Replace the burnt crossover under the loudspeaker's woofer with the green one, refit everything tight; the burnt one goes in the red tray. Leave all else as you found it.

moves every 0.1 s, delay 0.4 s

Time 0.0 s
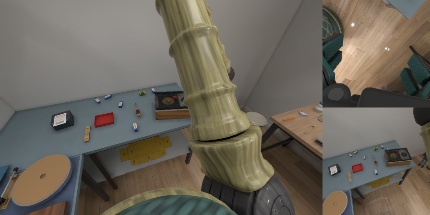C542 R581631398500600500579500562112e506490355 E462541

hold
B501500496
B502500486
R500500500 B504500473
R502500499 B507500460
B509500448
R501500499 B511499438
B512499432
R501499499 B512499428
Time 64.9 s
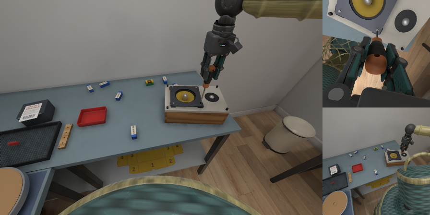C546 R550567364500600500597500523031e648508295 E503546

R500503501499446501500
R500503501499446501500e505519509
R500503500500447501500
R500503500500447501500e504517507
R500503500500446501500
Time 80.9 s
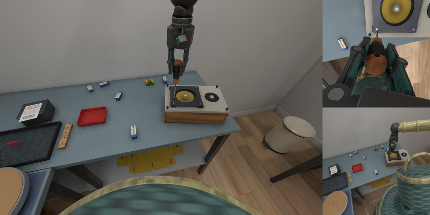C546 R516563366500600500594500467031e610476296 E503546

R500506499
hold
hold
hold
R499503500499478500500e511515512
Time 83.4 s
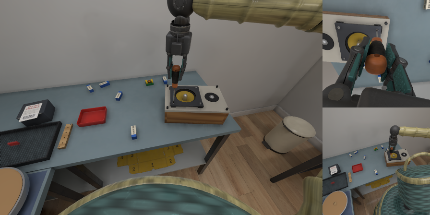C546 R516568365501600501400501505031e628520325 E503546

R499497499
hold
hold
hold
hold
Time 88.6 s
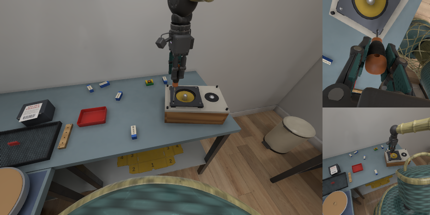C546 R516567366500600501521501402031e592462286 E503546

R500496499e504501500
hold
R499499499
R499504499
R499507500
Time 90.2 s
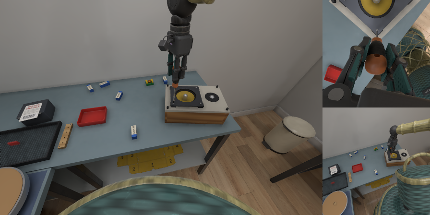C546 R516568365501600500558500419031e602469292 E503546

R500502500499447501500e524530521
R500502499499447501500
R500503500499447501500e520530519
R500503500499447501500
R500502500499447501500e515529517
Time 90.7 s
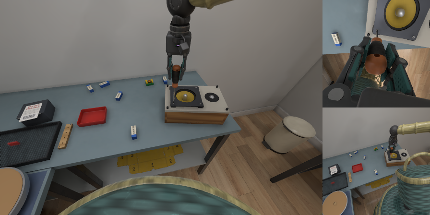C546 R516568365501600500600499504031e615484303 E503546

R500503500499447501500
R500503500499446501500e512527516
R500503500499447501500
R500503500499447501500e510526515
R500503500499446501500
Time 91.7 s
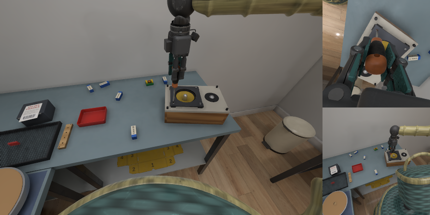C546 R516568365500600501456500590031e627510319 E503546

R499503500499447501500
R500502500499450501500e502521510
R500498500500469501500
R500495499500493500500
R499495499500520500500e499491496
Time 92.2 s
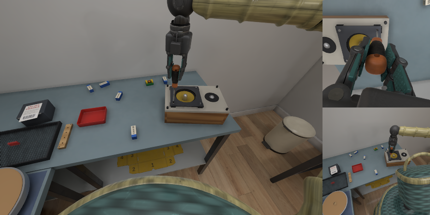C546 R516568365501600500401500513031e628520325 E503546

R499497499500541500500e498485493
R500499500500551500500
R500499500500552499500e497480490
R499499499500552499500
R499500500500553499500e496480489
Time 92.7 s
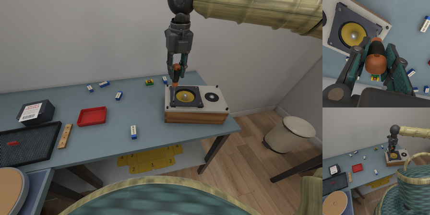C546 R516566365500600500401500489030e628522325 E503546

R500499500500553500500
R500499500500552500500e496480488
R500499499500552499500
R499499500500553499500e493478488
R499499500501553499500
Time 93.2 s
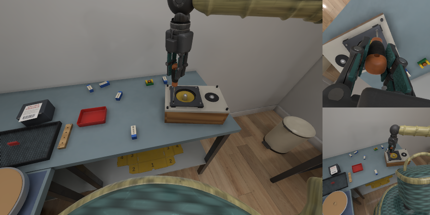C546 R516566365500600500435500576030e627511320 E503546

R500499500500552500500e492478486
R500499499500552500500
R500499500500552499500e489477485
R500499499500553499500
R500499500500553499500e485475483
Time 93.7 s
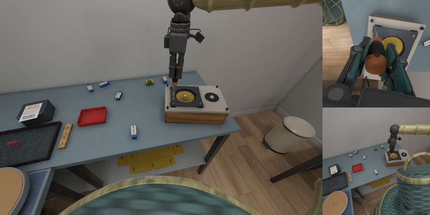C546 R516566365500600500538500593030e622496311 E503546

R500499500500553500500
R499500500500552500500e482474482
R499499499500552499500e479474482
R500499499500552499500
R500499500500552499500e474474479
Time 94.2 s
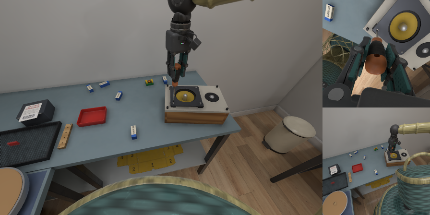C546 R516566365500600500598500519030e615483302 E503546

R500499500500553499500
R500500500500553499500e468474478
R499500499501549499500
R500503499501530500500e480487488
R500506500500510500500
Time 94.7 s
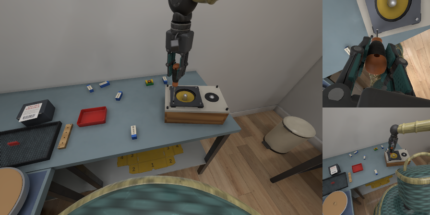C546 R516566365500600500577500436030e605471293 E503546

R501506501
hold
hold
R499502499500478500500e515511510
R500502500500456500500e531522520
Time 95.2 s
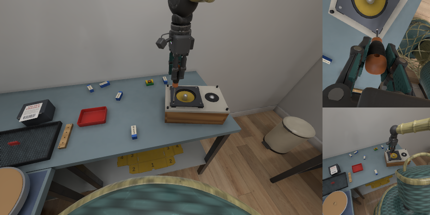C546 R516568365500600500521500402031e592463286 E503546

R501502501499447501500
R501502501499446501500e534529525
R499503500500447501500
R499503499500447501500e529530522
R500503499500447501500
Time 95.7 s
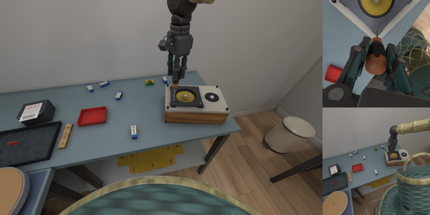C546 R516568365501600500558500419031e601469292 E503546

R501503500499447502500e525531521
R500503500499446501500
R500503500499446501500e519531520
R500503500499447501500
R500503500499446501500e516530519
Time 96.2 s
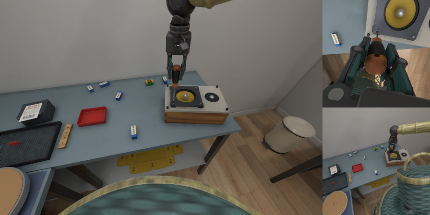C546 R516568365501600501600499503031e615483303 E503546

R500503500499446501500
R500503501499447501500e512528517
R500503501499447501500
R500503501499446501500e509527515
R500503500499446501500
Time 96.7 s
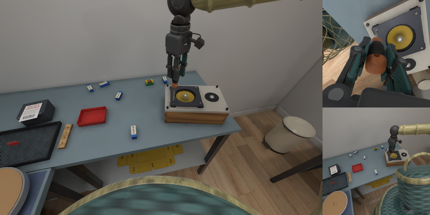C546 R516568365501600501551499586030e623497311 E503546

R500503500499447501500e507526514
R500503500500446501500
R500503500499446501500e505524513
R499503500499447500500e504524513
R499503500500447500500
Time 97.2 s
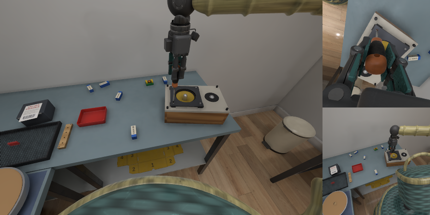C546 R516567365500600500466500594030e626507317 E503546

R500503500500446501500e503523511
R500502500499450501500
R500498501499469500500
R500495500500492500500
R500495499500519500500e500494497
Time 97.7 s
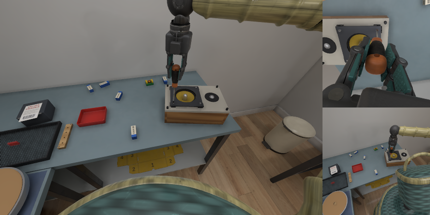C546 R516567365500600500403500524030e628518323 E503546

R500497499500541500500e499487493
R499499500500550499500
R499499500500552499500e497480490
R499499499501553500500
R501500500501552500500e497481489
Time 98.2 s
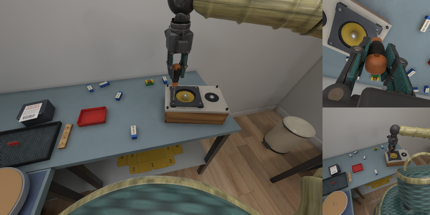C546 R516566365500600500401500490030e629522325 E503546

R500499500500552499500
R499499500500553499500e494480489
R499499499500553500500
R500499499500552500500e494479487
R501499500500552500500
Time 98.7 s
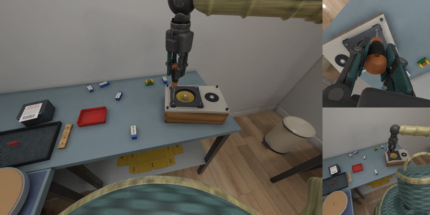C546 R516566365500600500443500582030e626508318 E503546

R500499500500553499500e491476486
R499499500500553499500
R500499500500552499500e488476485
R500499499500553500500
R500499499500553500500e486475483
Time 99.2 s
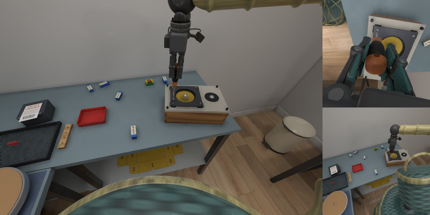C546 R516566365500600500528500596030e623499312 E503546

R499499500500552499500e484475483
R499500500500552499500e481475482
R500500500500553499500
R500499499500552499500e477473479
R500498499501552499500
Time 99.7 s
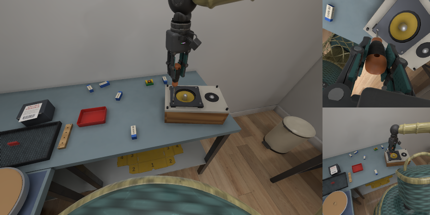C546 R516566365500600500598500520030e615483302 E503546

R500499500501552499500e472474478
R499499500500553500500
R499500500500549500500e469478480
R500503500500530500500
R500507499500511499500
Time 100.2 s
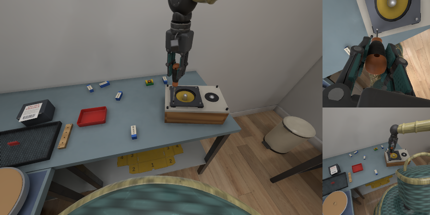C546 R516566365500600500570500429030e601468291 E503546

hold
R500502500
R500502500500499500500
hold
R500502500500496500500
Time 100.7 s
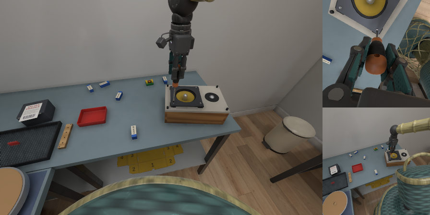C546 R516567365500600500520500402031e592462285 E503546

R500503500500478500500e517511511
R500503500500458500500
R501503500499448501500e536527524
R501503500499446501500
R500503500499446501500e532531524
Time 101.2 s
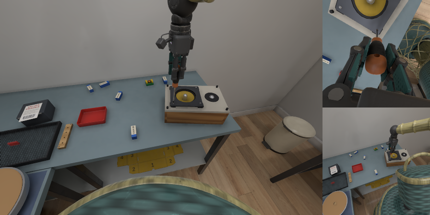C546 R516567365501600500533500406030e595464287 E503546

R499503500499446501500
R500503500499446501500e527531523
R500503500499446501500
R501503500499446501500e523531521
R500503500499446501500
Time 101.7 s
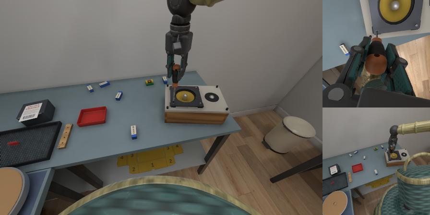C546 R516567365501600501594499465031e607474296 E503546

R501503500499446501500e518530519
R500503500499447501500
R500503500499446501500e514529517
R500503500499446501500
R501503500499447501500e512528516
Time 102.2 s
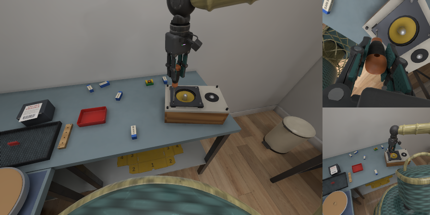C546 R516567365501600501581499559030e618489306 E503546

R501503500499447501500
R500503501499446500500e508526515
R500503501499446500500
R500503501499446501500e506525513
R500503500499446501500e506526513
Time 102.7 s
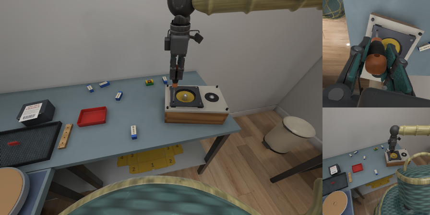C546 R516568365500600501486499599030e625504316 E503546

R500503500500447501500
R500503500499446501500e504524512
R500503501499446500500
R500502501499450500500e502521511
R500498500500468500500
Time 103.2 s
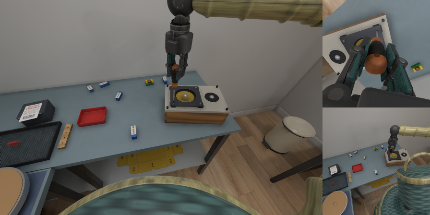C546 R516567365500600500414500551030e627514321 E503546

R500495499500492500500
R500495499500520500500
R500497500500541500500e500486492
R500499500501550500500
R500500500501552500500e498481489
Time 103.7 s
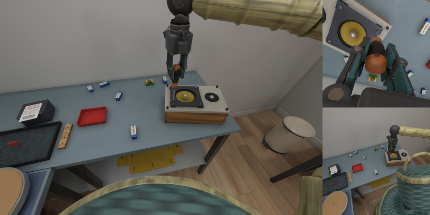C546 R515567365500600500403500477030e628523326 E503546

R500499499500553500500
R500499500500553499500e496480489
R500499500500553499500
R499499500500552500500e495479489
R500498500500552500500
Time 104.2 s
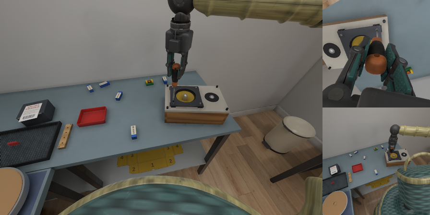C546 R516566365500600500421500562030e628513320 E503546

R500499500500552500500e493479487
R500500500500553499500e492479487
R500500499500553499500
R499499499500553499500e490475485
R499498499501553499500
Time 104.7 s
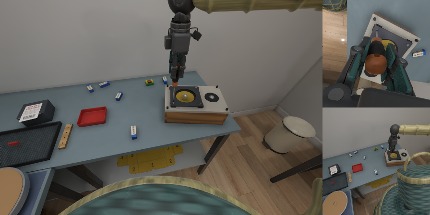C546 R516566365500600500498500600030e625504315 E503546

R500499500500552500500e487476484
R500499500500552500500e487477484
R500499500500553499500
R500499499500553499500e480474481
R499499499501553499500
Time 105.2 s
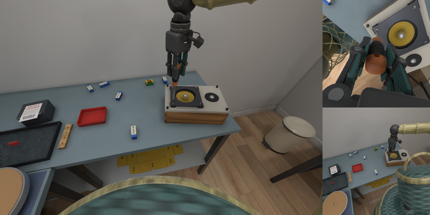C546 R516566365500600500588500548030e618488306 E503546

R500500500501552500500e477474480
R500499500500552500500e476475480
R500499499500552500500e472475479
R499499499500553499500e467474478
R499500499500549499500
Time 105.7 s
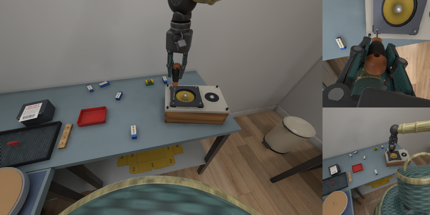C546 R516566365500600500592500461030e610477297 E503546

R500503500500530500500
R500507500500511500500
hold
R500502500
hold
